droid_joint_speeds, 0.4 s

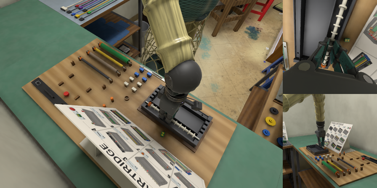R joints 120 -16 39 76 -34 -51 -24, 741 267 76, 0 0 -100, 99 -15 0, 16. Torso joints 620. Camera 986 290 585, -45 -26 -85, -51 86 1

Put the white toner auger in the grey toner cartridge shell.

[-0.04, 0.02, 0.02, -0.01, -0.07, -0.01, 0.03, 0.92, -0.002]
